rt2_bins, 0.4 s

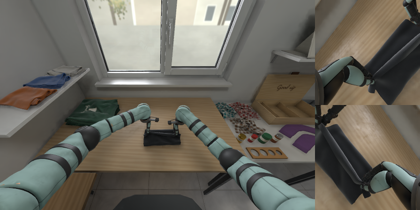R 501 -128 916, -45 -3 -89, 89 7 -45, 0, tips 13 31 105, 19 44 105, 3 43 103. L 515 63 920, -45 1 -89, -89 4 45, 0, tips 12 -31 106, 14 -43 105, 4 -41 104. Base. Head 0 40. Camera 87 0 1532, 75 0 -66, 0 -100 0

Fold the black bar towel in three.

0 134 129 118 128 133 128 255 128 128 128 128 128 128 128 128 128 136 129 115 129 133 129 255 128 128 128 128 128 128 128 128 128 128 128 128 128 128
